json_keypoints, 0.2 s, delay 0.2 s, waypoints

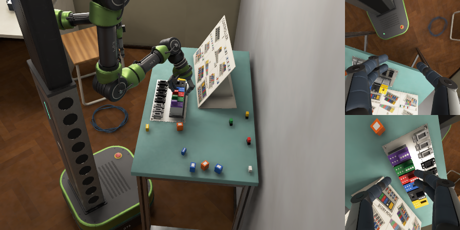R 392 -183 131, -4 5 -100, -54 84 6, 48, tips 0 -33 146, 12 32 147, -12 33 147. L 258 154 200, 2 -7 -100, 40 91 -5, 61, tips 0 39 146, 12 -39 147, -12 -39 147. Base. Camera -328 -1217 1303, 37 57 -73, 84 -54 1
{"right": {"points": [397.7, -188.3, 250.4, 410.9, -211.3, 128.4, 373.9, -153.9, 132.8], "thumb": [0.0, -33.0, 145.7], "index": [11.5, 32.5, 147.0], "middle": [-11.5, 32.6, 146.8]}, "left": {"points": [254.8, 162.0, 319.3, 273.8, 190.4, 197.5, 241.2, 116.8, 201.9], "thumb": [0.0, 39.2, 145.5], "index": [11.5, -38.5, 146.7], "middle": [-11.5, -38.6, 147.0]}, "base": [0.0, 0.0, 0.000]}

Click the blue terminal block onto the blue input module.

{"right": {"points": [366.5, -239.2, 250.1, 371.1, -267.1, 128.6, 359.4, -199.6, 132.0], "thumb": [0.0, -33.8, 145.9], "index": [11.5, 32.0, 147.0], "middle": [-11.5, 32.6, 146.7]}, "left": {"points": [254.6, 162.0, 319.3, 273.6, 190.5, 197.5, 241.0, 116.7, 201.9], "thumb": [0.0, 39.3, 145.5], "index": [11.5, -38.4, 146.7], "middle": [-11.5, -38.7, 147.0]}, "base": [-0.1, -0.1, 0.001]}
